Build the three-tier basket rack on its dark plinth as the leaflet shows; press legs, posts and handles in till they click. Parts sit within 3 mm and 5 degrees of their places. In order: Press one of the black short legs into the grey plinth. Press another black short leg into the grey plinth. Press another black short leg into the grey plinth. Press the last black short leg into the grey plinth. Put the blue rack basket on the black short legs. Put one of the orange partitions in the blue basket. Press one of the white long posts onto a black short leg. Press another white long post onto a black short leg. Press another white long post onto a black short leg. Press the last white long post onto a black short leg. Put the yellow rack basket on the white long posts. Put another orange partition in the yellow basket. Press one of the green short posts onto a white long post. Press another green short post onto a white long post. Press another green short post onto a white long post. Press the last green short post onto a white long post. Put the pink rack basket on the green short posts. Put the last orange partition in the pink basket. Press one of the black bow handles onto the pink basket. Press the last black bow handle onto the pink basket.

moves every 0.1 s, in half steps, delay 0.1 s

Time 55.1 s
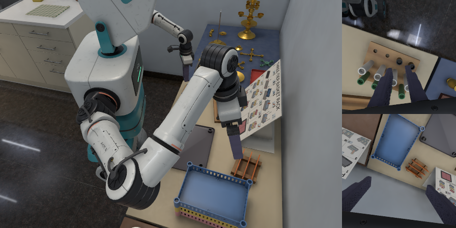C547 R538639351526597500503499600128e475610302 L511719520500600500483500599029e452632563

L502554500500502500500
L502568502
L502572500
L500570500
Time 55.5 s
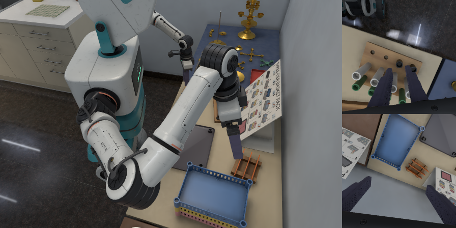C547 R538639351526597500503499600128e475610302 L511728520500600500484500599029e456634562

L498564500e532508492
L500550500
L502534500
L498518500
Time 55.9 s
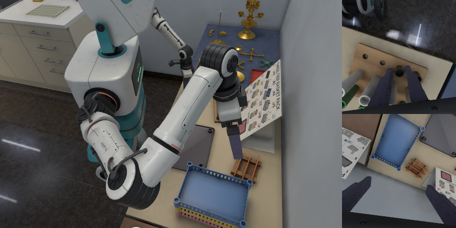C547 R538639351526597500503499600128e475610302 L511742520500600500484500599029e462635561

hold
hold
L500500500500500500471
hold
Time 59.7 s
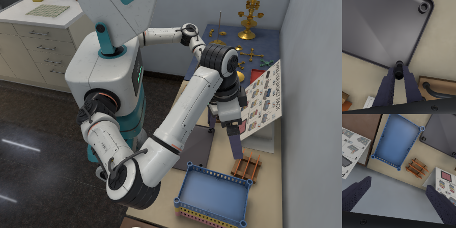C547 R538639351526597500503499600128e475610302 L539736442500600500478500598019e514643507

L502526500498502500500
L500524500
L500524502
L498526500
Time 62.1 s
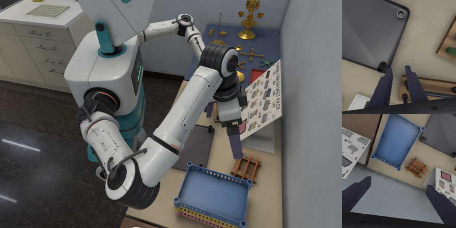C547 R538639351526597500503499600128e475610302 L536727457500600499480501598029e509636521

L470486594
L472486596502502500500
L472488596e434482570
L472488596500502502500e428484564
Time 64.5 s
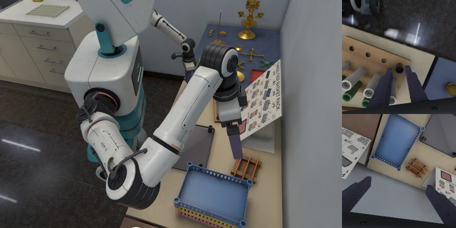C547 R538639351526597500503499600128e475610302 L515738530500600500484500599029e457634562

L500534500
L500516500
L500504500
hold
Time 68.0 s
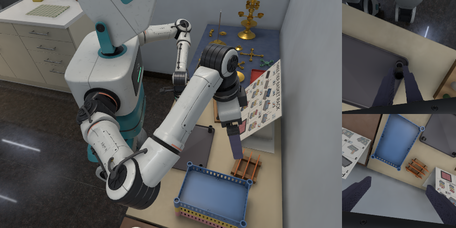C547 R538639351526597500503499600128e475610302 L501733454500600500478500598019e506644526

L500534502
L500534502
L502526500
L500524500
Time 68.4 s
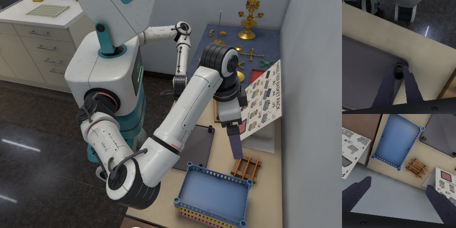C547 R538639351526597500503499600128e475610302 L502739454500600500478500598019e506647525

L500524500
L500524500
L498522500
L498518500
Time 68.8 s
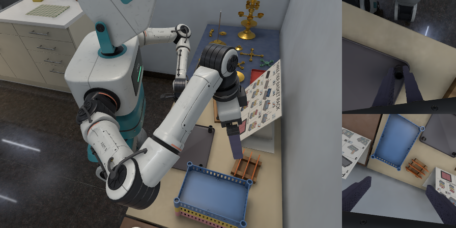C547 R538639351526597500503499600128e475610302 L501743454500600500478500598019e505650524

L498518500500500500500
hold
hold
R504524504500506500460 L500510500
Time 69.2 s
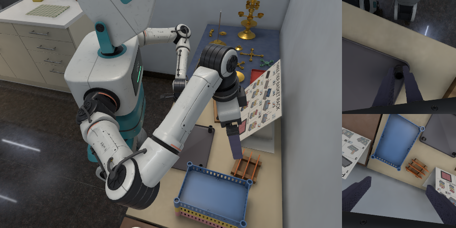C547 R538639351526597500503499600128e475610302 L501743454501600500479500598019e505650524

R508550510500512502460 L500504500500500500510
R508574512500514502460 L500502500
R508590512500514502460e502524494 L500500500
R506598512500512502460e504526496 L502484500
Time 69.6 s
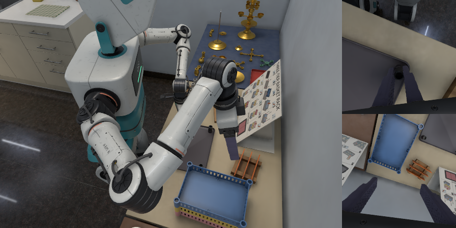C547 R539651353525597498511500599090e476613302 L501743454500600500479500598020e505650524

R508600514500512502460e508528498 L502464500
R506600514500514502460 L502452500
R506598512502514502460 L502448504500502500500e502466510
R508598512502514502476 L510434514500506500500e496454522
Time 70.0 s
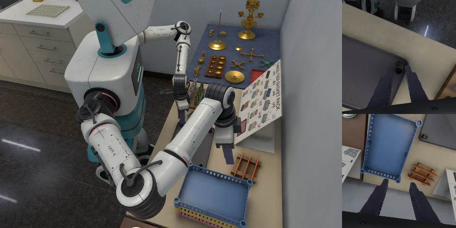C547 R541673355523597495522500598039e478619301 L502735454501600500479500598029e506647525

R508600514502512502500 L518422526500508500500e486446534
R506598514500512502500 L522416532500508502500e480444536
R506592512500512502500 L522412534500508502500e474446540
R504578510502510500500 L524410534500510500500e470448538
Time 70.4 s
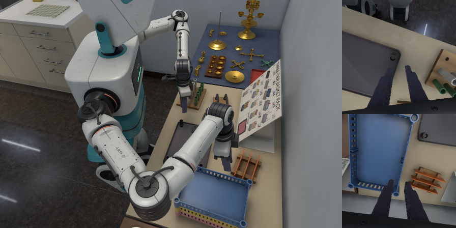C547 R542695358520598493531500595026e482627303 L506718460501600500484500599029e503635532

R502558506502506500500 L524412536502510500500
R502530502500504500500 L524412536502510502500
R502508500 L526412536500510502500
L526412536500510500500
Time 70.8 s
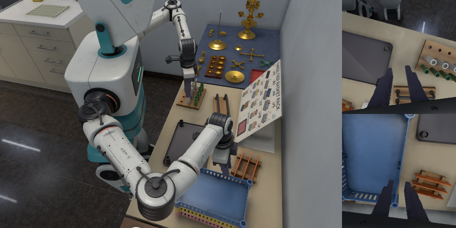C547 R543706359519598493536500593026e484632305 L511698467500600500492500600029e496625540

L524412536502510500500
L526414534502510500500
L524418532500508500500e480468508
L520432528500506500500
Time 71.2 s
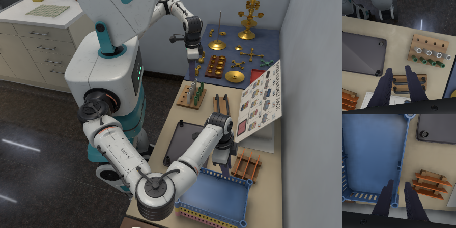C547 R543706359519598493536500593026e484632305 L517679475500600500500500600029e490619545

L514448522500506500500
L508472512
hold
hold
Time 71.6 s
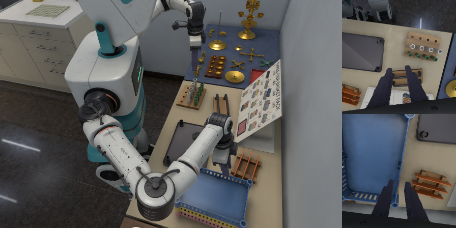C547 R543706359519598493536500593026e484632305 L520669479500600499503501600029e487615546

hold
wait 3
L502502500
hold
L500500500
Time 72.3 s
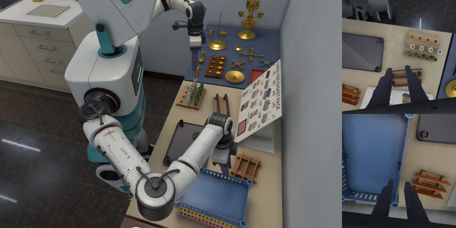C547 R543706359519598493536500593026e484632305 L520670479500600499503501600029e487615546

hold
R500504500
R502522500
R504544500
R504552498
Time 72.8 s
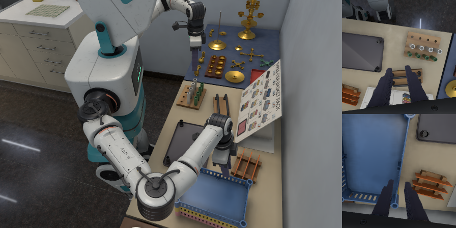C547 R543708359519598493536500593026e484632305 L520669479500600499503501600029e487615546

R500550498
R500540500
R500528500
R500516500
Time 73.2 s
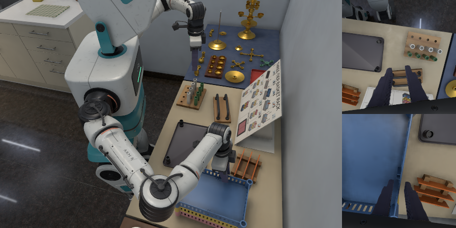C547 R544719359519598493536500593026e485637306 L520669479500600499503501600029e487615546

hold
hold
R500498500500498500474
hold
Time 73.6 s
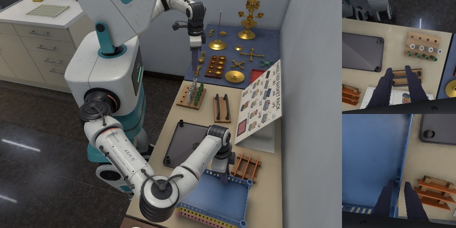C547 R543720359519598493536500593026e485638306 L520669479500600499503501600029e487615546

hold
hold
hold
hold
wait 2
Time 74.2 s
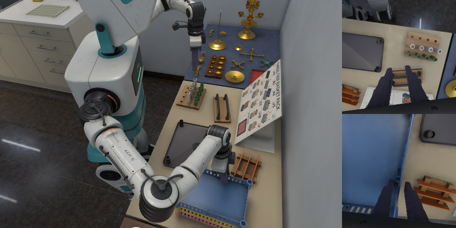C547 R543720359519598493535500594018e485637306 L520669479500600499503501600029e487615546

hold
hold
R500500500500500500500
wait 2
R500480500
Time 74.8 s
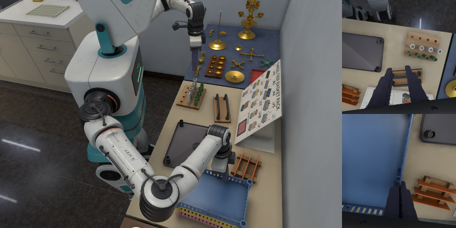C547 R543720359519598493535500594002e485637306 L520669479500600499503501600029e487615546

R500462502500502500500
R498460508500510500500
R494468516500518500500
R492480526498526500500e524488520
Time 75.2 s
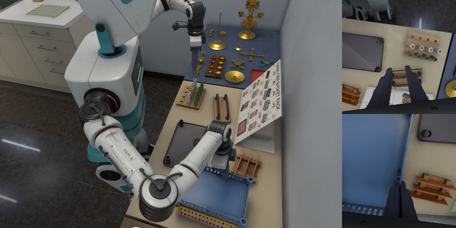C547 R543714360519598493538499592002e485635306 L520669479500600499503501600029e487615546

R488490536498532502500e532490528
R486496540500534502500
R486498542500534500500
R486500542498534500500
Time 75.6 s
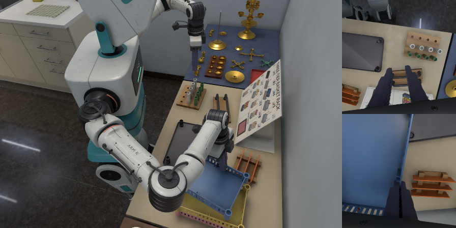C547 R541711367517598488559500581002e491634311 L520669479500600499503501600029e487615546

R486500542500534502500
R486500542500534502500
R484500542500534502500
R484500542500536500500
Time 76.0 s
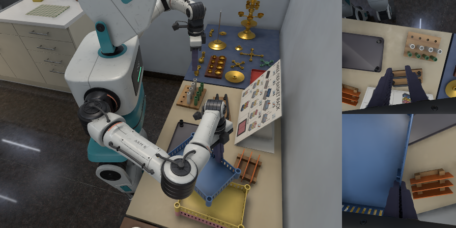C547 R538711376513598484578500563002e498635319 L520669479500600499503501600029e487615546

R486500544500536500500
R486500544500534502500
R486500542500534502500
R484500542500534500500
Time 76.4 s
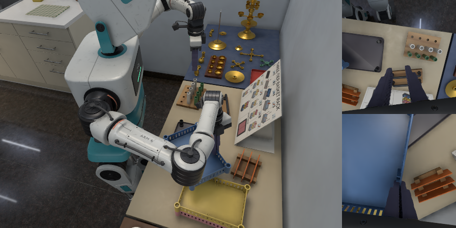C547 R535712387507598481593500536002e505638331 L520669479500600499503501600029e487615546

R484500544502534500500
R484500544502534502500
R486502542500536502500
R486506540500536500500
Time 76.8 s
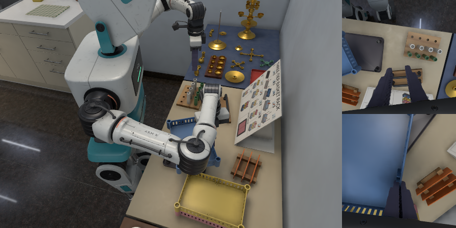C547 R532712395503598480599500513002e508639337 L520669479500600499503501600029e487615546

R486512538500534500500
R488522532502534502500
R492532526502532502500
R494538518500528500500
